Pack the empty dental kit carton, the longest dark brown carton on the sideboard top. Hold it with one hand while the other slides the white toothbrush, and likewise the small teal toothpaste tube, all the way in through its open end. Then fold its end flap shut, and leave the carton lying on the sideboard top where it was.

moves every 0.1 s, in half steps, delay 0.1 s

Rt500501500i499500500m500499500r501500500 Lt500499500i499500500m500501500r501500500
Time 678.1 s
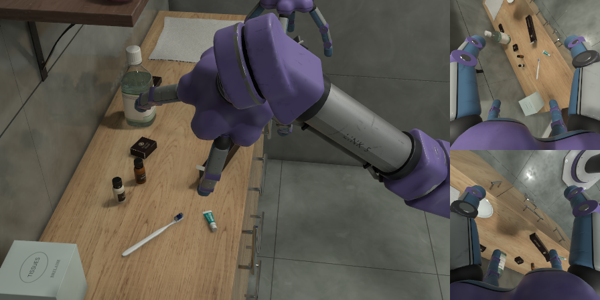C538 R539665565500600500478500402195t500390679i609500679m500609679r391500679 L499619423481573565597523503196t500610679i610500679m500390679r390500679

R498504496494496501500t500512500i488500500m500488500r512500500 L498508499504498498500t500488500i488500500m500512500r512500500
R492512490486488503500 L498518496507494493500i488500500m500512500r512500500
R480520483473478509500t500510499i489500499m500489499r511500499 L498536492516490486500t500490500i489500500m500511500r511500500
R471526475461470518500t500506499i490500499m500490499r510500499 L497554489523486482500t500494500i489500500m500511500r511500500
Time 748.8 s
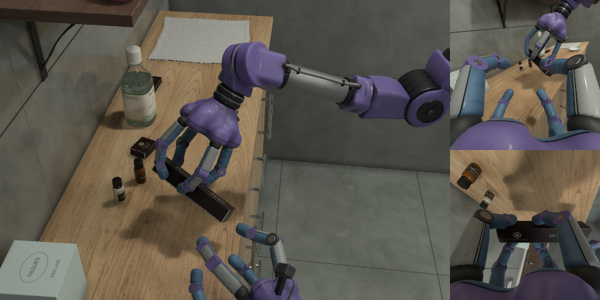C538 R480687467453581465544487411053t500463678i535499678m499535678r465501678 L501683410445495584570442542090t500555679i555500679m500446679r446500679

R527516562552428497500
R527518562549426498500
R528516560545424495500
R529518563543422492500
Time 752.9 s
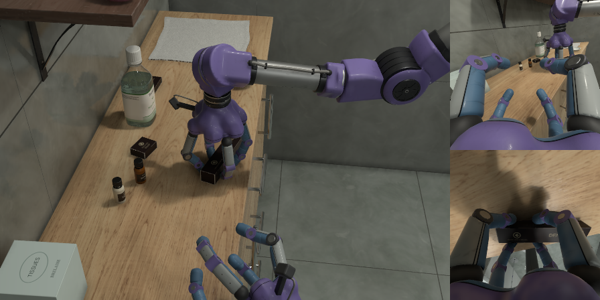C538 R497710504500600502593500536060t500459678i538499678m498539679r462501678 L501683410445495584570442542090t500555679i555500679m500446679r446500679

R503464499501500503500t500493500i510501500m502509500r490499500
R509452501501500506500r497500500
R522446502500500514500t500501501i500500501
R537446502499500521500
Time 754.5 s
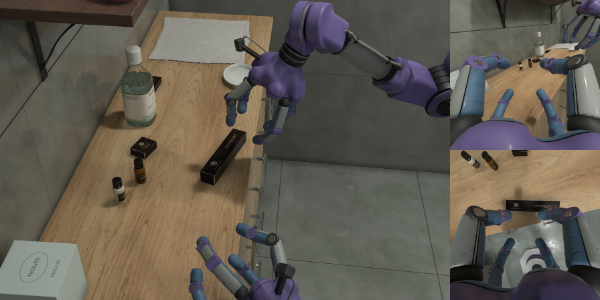C538 R516681505457590500584540536080t500450679i550500679m500550679r450500678 L501683410445495584570442542090t500555679i555500679m500446679r446500679

hold
hold
hold
hold
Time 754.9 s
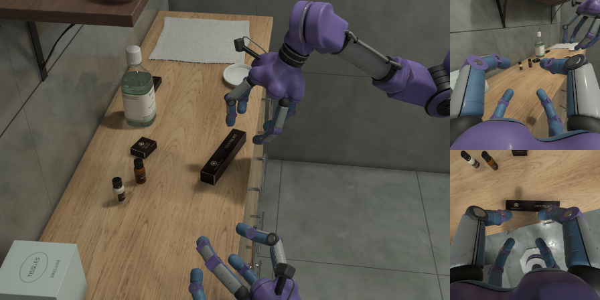C538 R516681505457590500584540536080t500450679i550500679m500550679r450500678 L501683410445495584570442542090t500555679i555500679m500446679r446500679

hold
hold
hold
hold
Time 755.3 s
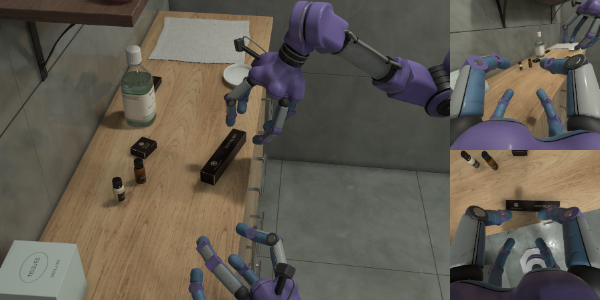C538 R516681505457590500584540536080t500450679i550500679m500550679r450500678 L501683410445495584570442542090t500555679i555500679m500446679r446500679

done
